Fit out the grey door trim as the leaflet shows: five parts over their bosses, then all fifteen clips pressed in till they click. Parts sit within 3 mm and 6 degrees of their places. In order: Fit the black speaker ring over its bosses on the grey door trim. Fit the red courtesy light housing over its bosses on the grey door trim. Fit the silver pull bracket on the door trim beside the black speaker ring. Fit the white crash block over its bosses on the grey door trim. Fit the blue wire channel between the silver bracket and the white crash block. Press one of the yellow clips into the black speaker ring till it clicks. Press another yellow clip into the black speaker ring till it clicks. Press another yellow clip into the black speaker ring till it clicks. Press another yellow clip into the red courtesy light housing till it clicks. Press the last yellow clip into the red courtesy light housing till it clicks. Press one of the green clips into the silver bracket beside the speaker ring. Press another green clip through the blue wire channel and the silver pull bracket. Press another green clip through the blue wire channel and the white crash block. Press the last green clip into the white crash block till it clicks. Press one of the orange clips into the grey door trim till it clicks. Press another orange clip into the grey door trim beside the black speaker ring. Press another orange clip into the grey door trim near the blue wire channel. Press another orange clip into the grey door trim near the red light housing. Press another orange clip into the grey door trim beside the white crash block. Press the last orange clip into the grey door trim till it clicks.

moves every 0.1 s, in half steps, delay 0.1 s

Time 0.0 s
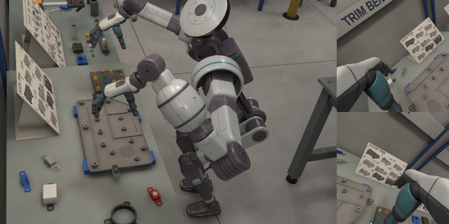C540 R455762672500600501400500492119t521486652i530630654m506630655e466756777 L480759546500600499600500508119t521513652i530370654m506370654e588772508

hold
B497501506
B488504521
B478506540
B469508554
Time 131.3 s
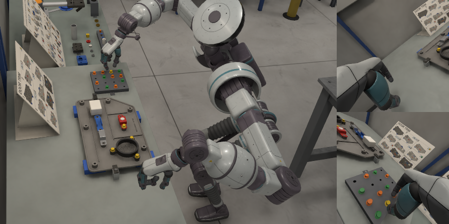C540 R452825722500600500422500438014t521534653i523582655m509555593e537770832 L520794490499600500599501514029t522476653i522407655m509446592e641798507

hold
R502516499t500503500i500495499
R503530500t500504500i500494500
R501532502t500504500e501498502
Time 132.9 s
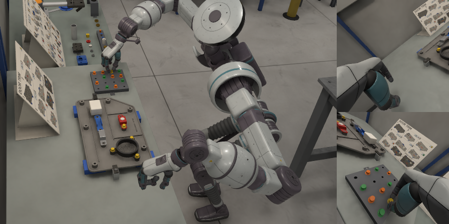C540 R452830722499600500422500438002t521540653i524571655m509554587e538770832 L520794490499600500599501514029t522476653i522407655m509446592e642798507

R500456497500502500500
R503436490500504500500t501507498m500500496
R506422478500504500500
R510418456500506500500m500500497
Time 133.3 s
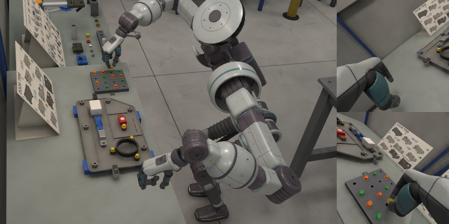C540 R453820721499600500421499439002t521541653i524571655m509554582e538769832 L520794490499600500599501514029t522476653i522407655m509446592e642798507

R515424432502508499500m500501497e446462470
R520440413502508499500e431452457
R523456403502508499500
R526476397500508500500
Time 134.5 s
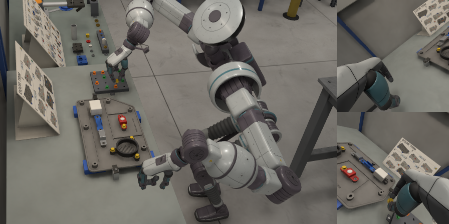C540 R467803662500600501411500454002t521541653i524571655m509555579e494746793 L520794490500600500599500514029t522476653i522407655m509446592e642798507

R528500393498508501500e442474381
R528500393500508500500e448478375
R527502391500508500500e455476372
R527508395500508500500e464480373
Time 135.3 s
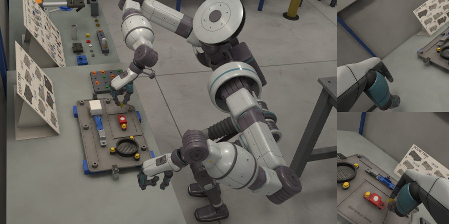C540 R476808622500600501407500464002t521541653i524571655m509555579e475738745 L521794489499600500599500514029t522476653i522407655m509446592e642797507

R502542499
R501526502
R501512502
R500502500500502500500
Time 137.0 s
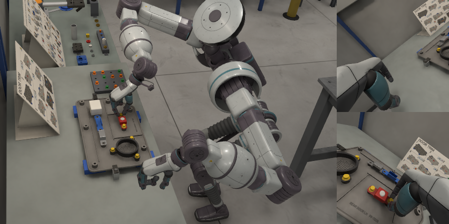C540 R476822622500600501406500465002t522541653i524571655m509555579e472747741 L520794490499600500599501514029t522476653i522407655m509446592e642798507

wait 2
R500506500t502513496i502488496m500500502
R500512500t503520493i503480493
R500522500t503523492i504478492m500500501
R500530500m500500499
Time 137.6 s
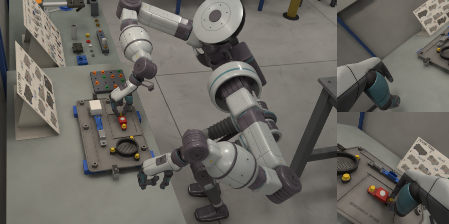C540 R476823622499600500406500465001t522542652i524571655m509555580e472748741 L521794490499600500599501514029t522476653i522407655m509446592e642797507

R500530500i504478491
R500526500t502521493i503477490
R500514500e501498494
R500500500
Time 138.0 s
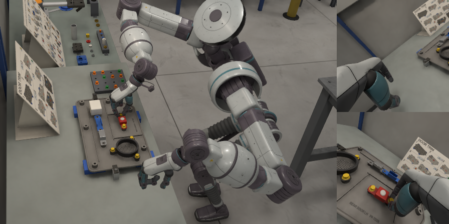C540 R476823622499600500406499465000t521542652i524570654m509555579e472748741 L521793490499600500599501514029t522476653i522407655m509446592e642797507

R502492499
R500488500
Rt503520493i504480492m500501499
R503490500t503522492i504478491
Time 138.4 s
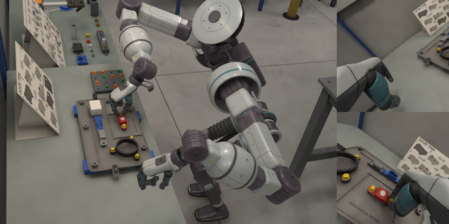C540 R476823622500600501406500465001t521541653i524570654m509555579e472747741 L520794490499600500599500514029t522476653i522407655m509446592e642798507

hold
Ri504477491
Rt502516495i503482494
R500492500t501506498i501494498
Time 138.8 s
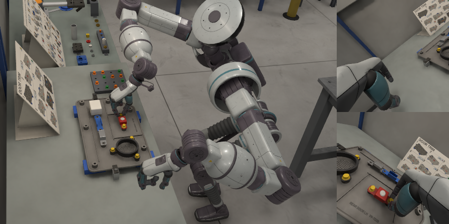C540 R476823622500600501406500465001t521542653i524570655m509556578e472747741 L520794490499600500599501514029t522476653i522407655m509446592e642798507

R500494500t500499500i500500499
Ri500501499
Rt500499500
R500496500i500501500
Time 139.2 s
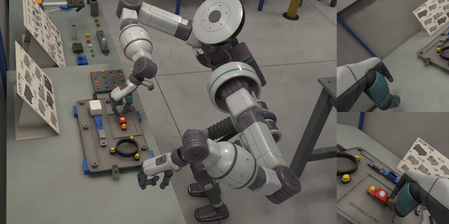C540 R476822622499600501406500465004t521540653i524572654m509556578e472747741 L520794490499600500599501514029t522476653i522407655m509446592e642798507

R500490500t500497500i499503500
R501480502t501493500i499509500m500498503
R501472502m500500505e506476505
R500454503500498500500t500497500m500501507
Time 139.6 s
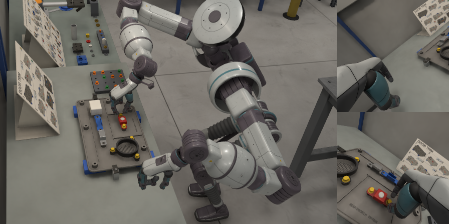C540 R476818622500600501406500465013t521535653i523580654m509555581e473744742 L520794490499600500599501514029t522476653i522407655m509446592e642798507

R495440511m500500506
R484444539500494500500
R472458570500490500500m500500503e525490595
R463478594500486500500m500500503e533506622
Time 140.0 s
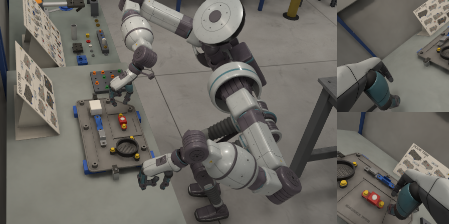C540 R474808627499600501407499462014t521534653i523582654m509555587e475740747 L521794489499600501599501514029t522476653i522407655m509446592e642798507

R460490604500486500500e539518628
R458498605502488499500m499500503e543528630
R460500604502488499500e550528622
R460500604500488500500m500500502e558528619
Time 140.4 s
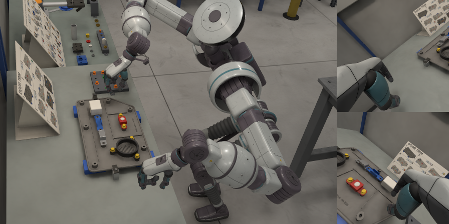C540 R465806651499600501412500453014t521534653i523582655m508555591e485745779 L520794490499600500599501514029t522476653i522407655m509446592e642798507

R460502604500486500500m500500502e563530613
R460510604499486498500m500499502e567538607
R460520601499488498500e566538593
R463534592500488500500
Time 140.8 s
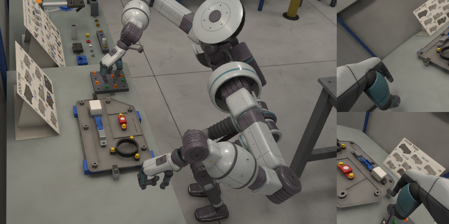C540 R458807669499600500416500445014t521534653i523582655m508554593e495750796 L520794490499600500599501514029t522476653i522407655m509446592e642798507

R469548580502488499500
R477562559502490499500
R484562539500492500500
R493552518e511522515
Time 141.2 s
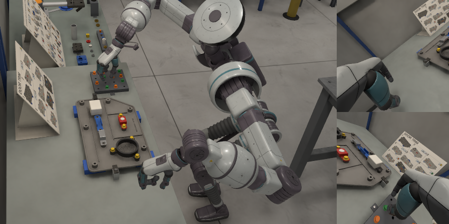C540 R452817684500600500421500439014t521534653i523582655m508554593e506758810 L520794490499600500599501514029t522476653i522407655m509446592e642798507

R498540504e501512502
R500524497
R502514499
hold
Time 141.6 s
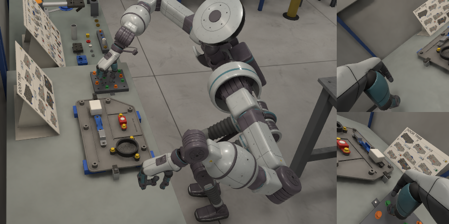C540 R451825685499600500422500438014t521534653i523582655m508554593e507762811 L520794490499600500599501514029t522476653i522407655m509446592e642798507

hold
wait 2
R500514500t501502501i500498501
R500528500t501503501i500496501
R498532501t500504500i500495500
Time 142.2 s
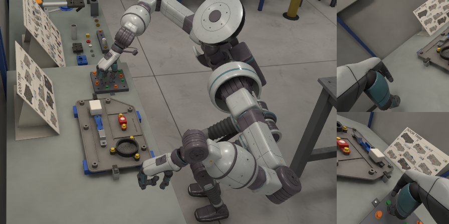C540 R451826685499600500422500438013t521534653i523581655m508554593e507763812 L520794490499600500599501514029t522476653i522407655m509446592e642798507

R498522501t500505500i501493500
R500512500t500505500i501493500
Rt500504500i501494500
Rt500505500i501492499
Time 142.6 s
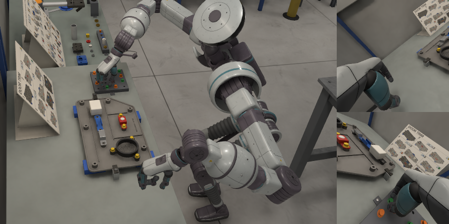C540 R451830686499600500422500438005t521540653i524575656m508554593e507765811 L520794490499600500599501514029t522476653i522407655m509446592e642798507

Rt500502500i501496499
Rt501505498i501493497m500500498
Rt501507497i501491497m500499496
hold
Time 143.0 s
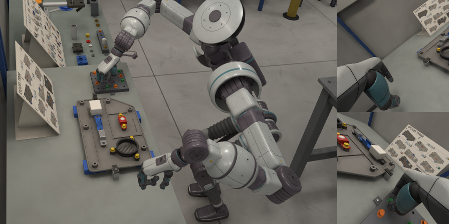C540 R451830685499600500422500438002t521541654i524572655m508554593e507765811 L520794490499600500599501514029t522476653i522407655m509446592e642798507

Rt501508498m500500496
R500498500m500500496
R500490500m500500496
R500474500m500500496
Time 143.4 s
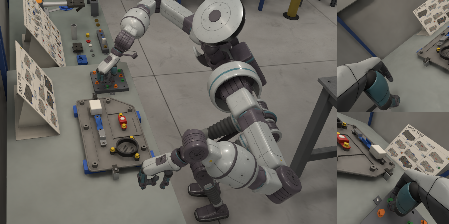C540 R451830686499600500422500438001t521541653i524571655m508554587e507765811 L520794490499600500599501514029t522476653i522407655m509446592e642798507

R500454497500502500500t501505499i501494499m500500496e500474497
R502432489500504500500t501504499i501496499m500501497e496464491 Le500500500
R502418476502506499500m500501500e485458479
R505418449502506499500t501505499e465452456
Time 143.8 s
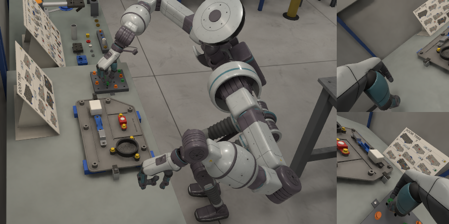C540 R451822685499600500421499439002t521541653i524571656m508554582e507761811 L520794490499600500599501514029t522476653i522407655m509446592e642797507

R506424424500508500500m500500502
R509442401500508500500
R511462393500508500500e433460405
R511482387500508500500e433460393
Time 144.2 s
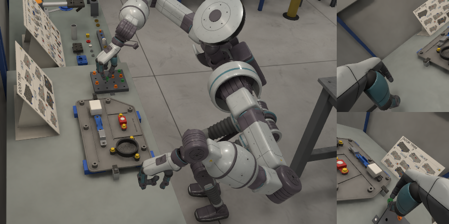C540 R453806671500600500418500443002t521541653i525571656m508555584e497752799 L520794490499600500599501514029t522476653i522407655m509446592e642797507

R512494385500508500500e437464387
R512502385500508500500
R512502385501508502500
R512504385500508503500e453484378
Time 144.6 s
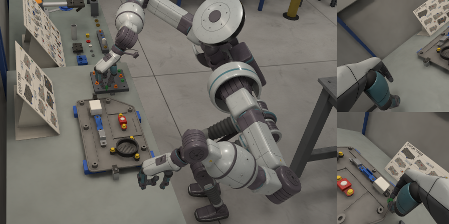C540 R455804647500600501415501448002t521541653i525572656m508555584e484744776 L520794490499600500599500514029t522476653i522407655m509446592e642798507

R514504383498508501500e462480377
R515504385498508501500t501506498i500494498e469482376
R514504383498508501500t502507498m500500499e473490376
R512504385498508501500t502508498i501493498m500501498e480492375
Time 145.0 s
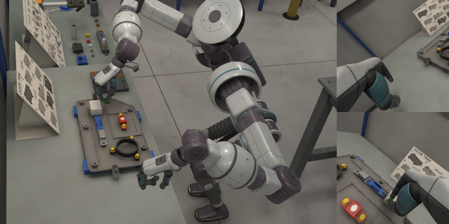C540 R458805620500600501411500454002t521541653i524571655m508555584e474740744 L520794490500600500599500514029t522476653i522407655m509446592e642798507

R512504385500508500500i501492498m500500497
R512502385500508503500t501508498m500500497
R513506386500508503500m500501497e500498376
R513506389498508501500e507498381
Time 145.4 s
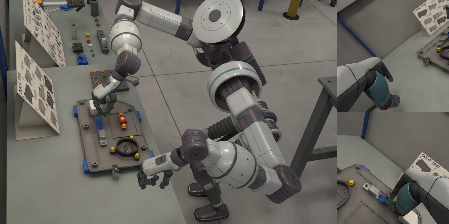C540 R460805600500600501409501459002t522541653i524571656m508555581e472740725 L520794490500600500599500514029t522476653i522407655m509446592e642797507

R510508396498508501500e510506388
R509520414498506501500e510512408
R507536438498506501500
R502540469
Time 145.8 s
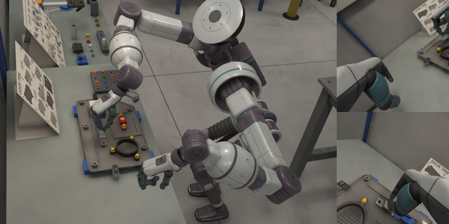C540 R462808578500600502407501464002t522541653i524571656m508556579e474741702 L520794490499600500599500514029t522476653i522407655m509446592e642798507

R500540490
R498526501t501505499i501494498
R500512503t501504500i501496499m500499502
Rt501505499m500499503
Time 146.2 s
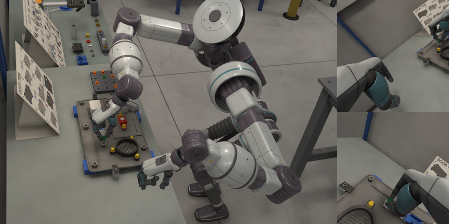C540 R462816574500600501406500465003t522541653i524571655m508556580e474746697 L520794490499600500599501514029t522476653i522407655m509446592e642798507

R500502500m500499504
Rm500499503
hold
hold
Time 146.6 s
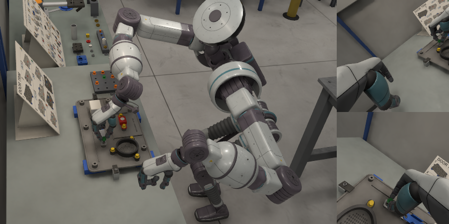C540 R462816574500600501406500465002t522541653i524572656m508555584e474746697 L520794490499600500599501514029t522476653i522407655m509446592e642798507

hold
R498504501
R497510502
R498514504
R498514501
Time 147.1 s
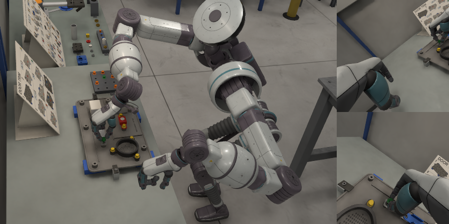C540 R462818575500600501406500465002t522541653i524572656m508554584e473747697 L520794490499600500599501514029t522476653i522407655m509446592e642798507

R500514500
R500516500
R500518500e500500497
R500516500e500500497
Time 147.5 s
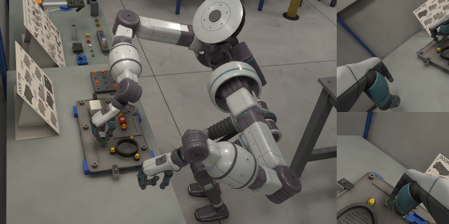C540 R462820575500600501406500465002t522541653i524572656m508554584e473748697 L520794490499600500599501514029t522476653i522407655m509446592e642798507

R500508500
hold
R500502500501500502500
hold
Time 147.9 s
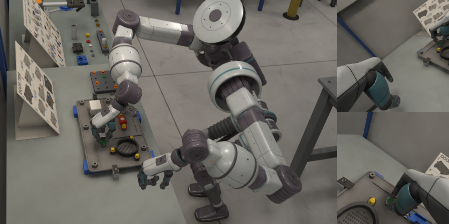C540 R462822575500600501406500465002t522541653i524572656m508554584e473748697 L520794490499600500599501514029t522476653i522407655m509446592e642797507

Rt501506499i501494498m500500501
R500504500t501510497i501489496
R500510500t502516495i502483494m500501499
R500520500t502521493i503479492m500501497
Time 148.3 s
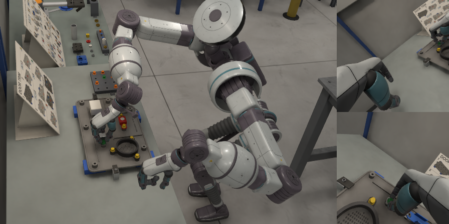C540 R462822575499600501406499465001t522542653i524571655m508555585e473748697 L520794490499600500599501514029t522476653i522407655m509446592e642797507

R500528500t503523492i504478491m500500496
R500528500i504477491m500500496
R500522500
R502508499t504522492i504477490m500501498
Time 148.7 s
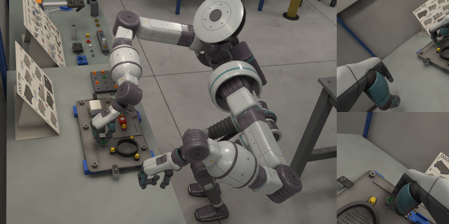C540 R462823575498600501406499465000t520543653i524570655m508555580e473749697 L521793490499600500599501514029t522476653i522407655m509446592e642797507

R502496499
R502488499
R503484500
R503484500
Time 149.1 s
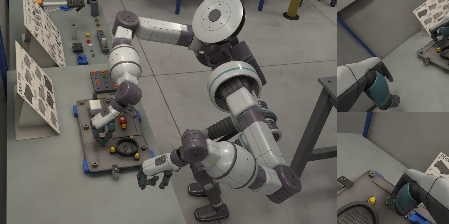C540 R461823575499600501406500465000t520542653i524570655m508556579e473749697 L520794490499600500599500514029t522476653i522407655m509446592e642797507

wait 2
Rt502511497i502488496
R502488499t500499500i500499500
Ri500501500
R502490499
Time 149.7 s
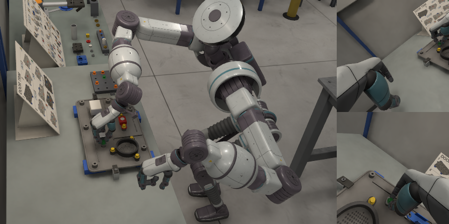C540 R462822575499600501406499465001t519542653i524571655m508556579e473749697 L520794490499600500599501514029t522476653i522407655m509446592e642797507

R501494502t501499500e501490502 Le499500498
R500492500t500498500i500501500e503488500
R500482500t500495500i499505500m500500501
R500468500t501492500i499510499m500501504
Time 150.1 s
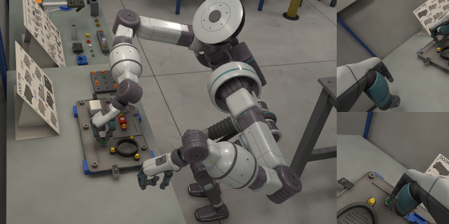C540 R462820575499600501406499465003t520541653i524572655m508556579e473747697 L520794490500600500599500514029t522476653i522407655m509446592e642797507

R499454506t502494501i499509500m500499508
R501442514m500499505e503468525
R503446548500498500500t501500500m500499508e499466553
R505460581500496500500e494472586
